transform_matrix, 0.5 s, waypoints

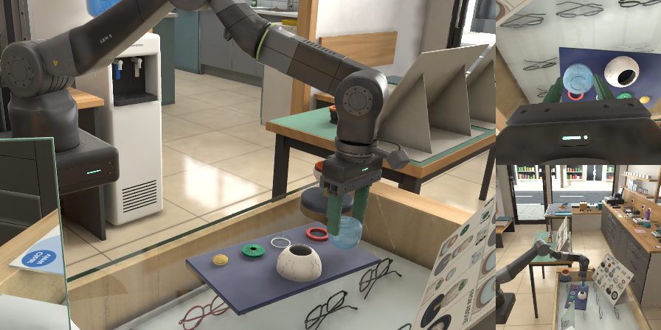R 731 258 870, 0 0 -100, 0 -100 0, 58. Camera 1195 -416 1264, -69 64 -35, 67 74 4
matrix: 1.000 -0.001 -0.003 0.731 -0.001 -1.000 0.003 0.258 -0.003 -0.003 -1.000 0.870; gripper: 0.058

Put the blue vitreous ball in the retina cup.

matrix: 1.000 0.000 -0.001 0.611 0.000 -1.000 0.002 0.372 -0.001 -0.002 -1.000 0.953; gripper: 0.056
